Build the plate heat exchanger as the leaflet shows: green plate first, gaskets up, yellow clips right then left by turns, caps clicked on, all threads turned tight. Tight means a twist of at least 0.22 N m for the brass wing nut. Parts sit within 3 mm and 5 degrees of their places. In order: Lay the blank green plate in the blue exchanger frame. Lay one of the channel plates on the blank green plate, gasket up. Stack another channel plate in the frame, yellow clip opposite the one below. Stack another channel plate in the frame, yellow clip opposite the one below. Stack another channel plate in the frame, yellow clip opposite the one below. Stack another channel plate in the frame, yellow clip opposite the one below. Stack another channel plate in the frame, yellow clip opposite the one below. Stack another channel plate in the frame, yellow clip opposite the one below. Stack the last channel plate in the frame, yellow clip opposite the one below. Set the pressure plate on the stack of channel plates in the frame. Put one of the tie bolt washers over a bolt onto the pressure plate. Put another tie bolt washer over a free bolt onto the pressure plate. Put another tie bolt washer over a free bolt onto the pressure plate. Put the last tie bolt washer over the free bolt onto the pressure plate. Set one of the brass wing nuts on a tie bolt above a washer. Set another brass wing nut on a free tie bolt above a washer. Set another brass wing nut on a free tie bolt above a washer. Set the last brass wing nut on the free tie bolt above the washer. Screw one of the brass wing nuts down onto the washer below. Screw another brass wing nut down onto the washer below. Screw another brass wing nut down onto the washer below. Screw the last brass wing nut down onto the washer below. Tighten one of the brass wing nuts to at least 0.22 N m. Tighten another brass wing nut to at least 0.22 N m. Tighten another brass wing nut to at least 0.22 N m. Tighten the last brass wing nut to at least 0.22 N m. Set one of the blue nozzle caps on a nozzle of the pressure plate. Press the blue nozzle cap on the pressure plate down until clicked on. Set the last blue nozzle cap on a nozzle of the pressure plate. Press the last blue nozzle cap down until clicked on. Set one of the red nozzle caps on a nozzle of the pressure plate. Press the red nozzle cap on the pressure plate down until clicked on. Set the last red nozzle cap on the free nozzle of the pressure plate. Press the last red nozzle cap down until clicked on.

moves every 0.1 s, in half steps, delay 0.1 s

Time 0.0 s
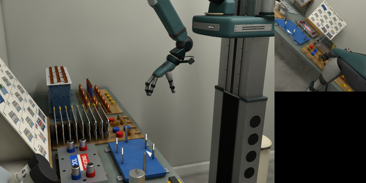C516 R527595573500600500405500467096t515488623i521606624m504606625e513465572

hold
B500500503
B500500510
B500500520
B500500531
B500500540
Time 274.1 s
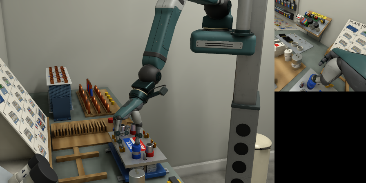C516 R493604462512593465412493452023t517520624i515573625m507544574e540484535

R498532502t496500501
R500532502
Rt495499501
hold
R496528503t496499501i500498500
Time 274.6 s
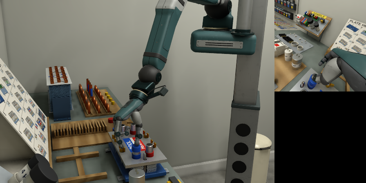C516 R494604462512593466412494452021t517523624i515573625m507544574e540485535

R495506507t498500500i500496499
R497480515500500502500t499505500i501492499m500500498
R489472547505500505500t499507499i501489498m500500497
R482476585507500507500t499498501i500502501m500500501
R476492617512502508500
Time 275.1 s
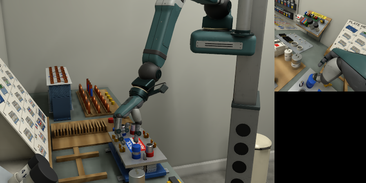C516 R493602466512594467412494452013t516527623i516566624m507544572e540480537

R473498623514502508500
R472500628518502507500
R474500629518502507500
R473500632518502507500
R473500632517504505500
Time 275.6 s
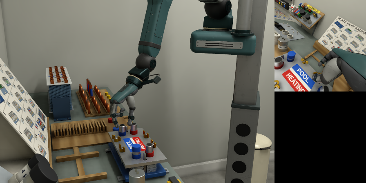C516 R487601497505598479412494453020t515523625i515571626m507544574e533470548

R472506630517506505500
R472514628517506503500
R473538621515506503500
R475560611515506501500
R480578598513506502500
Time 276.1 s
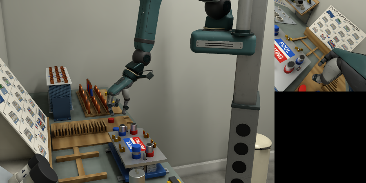C516 R480604529501600492410497456020t515523625i515571626m507544574e524467561

R481576581511504502500
R487564558506504501500
R492544532504502499500
R496524513
hold
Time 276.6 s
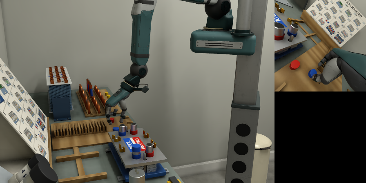C516 R477621547500600500409500459020t515523625i515571626m507544574e515481568

hold
hold
hold
R498512500
R498524500
R498532500498502500500
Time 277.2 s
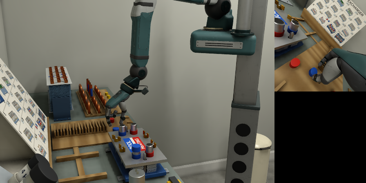C516 R477622547500600500409500459020t515523625i515571626m507544574e515483568

R500528498t501506500i500494500
R502518500500500500500
R502508500t500506500i500493500
Rt500501499i500497499
Rt500505498i501493498m500500499
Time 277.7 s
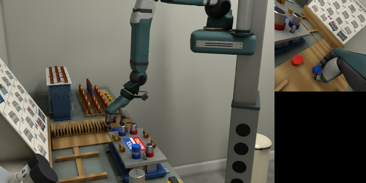C516 R477628547500600500408500460014t515527625i515567626m507544574e514488567

Rt501510497i502490497m500500497
Rt501513497i502489497
Ri501489497m500500497
Rm500500497
Rm500500497
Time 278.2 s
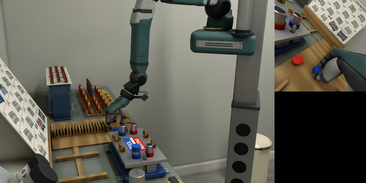C516 R477628547500600500408500460012t515528624i516565625m507544571e514488567

R498500502m500500497
hold
Rm500500497
hold
Rm500500497
